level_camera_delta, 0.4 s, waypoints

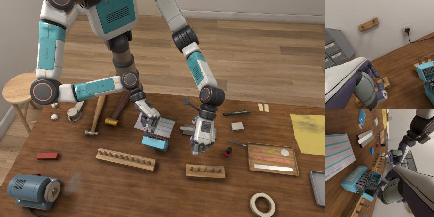R -96 782 415, -22 68 -70, 94 -3 -33, 0, tips 16 45 122, 16 62 122, 7 34 73, -8 29 64, -17 31 56. L 79 794 348, -29 93 -23, 4 25 97, 2, tips 17 -33 104, 18 -63 104, 7 -36 86, -8 -31 78, -18 -32 70. Camera 896, -4 83 56, 100 5 0

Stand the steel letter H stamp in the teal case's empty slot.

R498509501t500512495i501491498m500499498r500500499l500500501 L499500500500500500501t500500500i500500500m500500499r500500499l500500501
